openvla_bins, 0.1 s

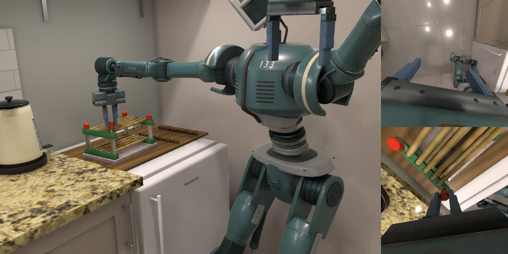R -290 -14 1473, 4 96 26, 90 -15 42, 20. L 195 -129 733, 4 96 27, -56 -20 81, 110. Base. Camera 535, -4 -96 -27

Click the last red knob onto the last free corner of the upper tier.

128 129 128 128 128 128 22 128 128 128 128 128 128 255 128 128 128
